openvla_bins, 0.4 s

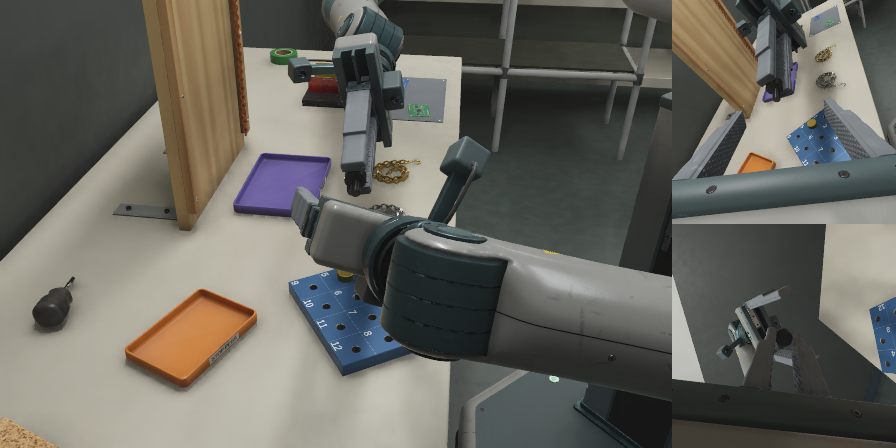R 21 -53 696, -8 70 -71, 21 71 67, 20. L 19 -7 678, -19 -19 96, 94 26 24, 103. Camera 535, -1 -84 -54

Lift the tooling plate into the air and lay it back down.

132 139 129 182 145 122 0 134 156 171 139 116 78 255
